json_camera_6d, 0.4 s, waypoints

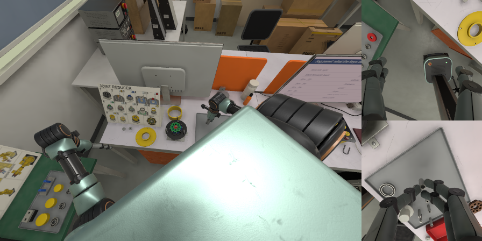R 197 0 878, 3 42 91, 56 -76 34, 0, tips 0 -9 146, 12 12 147, -12 5 145. L -431 169 644, 0 50 87, 88 -41 23, 126, tips 0 75 145, 12 -74 147, -12 -74 147. Base. Camera 886, 0 -49 -87
{"right": {"position": [0.197, 0.000, 0.878], "rotation": [-0.826, -0.500, 0.261, 0.563, -0.755, 0.335], "gripper": 0.000, "thumb": [0.000, -0.009, 0.146], "index": [0.012, 0.012, 0.147], "middle": [-0.012, 0.005, 0.145]}, "left": {"position": [-0.431, 0.169, 0.644], "rotation": [-0.468, -0.767, 0.438, 0.884, -0.407, 0.230], "gripper": 0.126, "thumb": [0.000, 0.075, 0.145], "index": [0.012, -0.074, 0.147], "middle": [-0.012, -0.074, 0.147]}, "base": [0.000, 0.000, 0.000]}

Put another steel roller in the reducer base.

{"right": {"position": [0.083, 0.009, 0.851], "rotation": [-0.439, -0.796, 0.416, 0.895, -0.429, 0.124], "gripper": 0.000, "thumb": [0.000, -0.004, 0.143], "index": [0.012, 0.005, 0.145], "middle": [-0.012, 0.005, 0.145]}, "left": {"position": [-0.431, 0.169, 0.644], "rotation": [-0.468, -0.767, 0.438, 0.884, -0.408, 0.229], "gripper": 0.126, "thumb": [0.000, 0.075, 0.145], "index": [0.012, -0.074, 0.147], "middle": [-0.012, -0.074, 0.147]}, "base": [0.000, 0.000, 0.000]}
